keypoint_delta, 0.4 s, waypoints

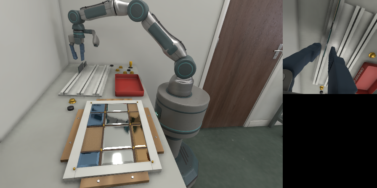R -382 293 983, 0 100 -1, 100 0 8, 27. Base. Camera 405, 4 48 88, 100 -8 0

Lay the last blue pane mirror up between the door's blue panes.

R495512507499501500499501500 B500500500
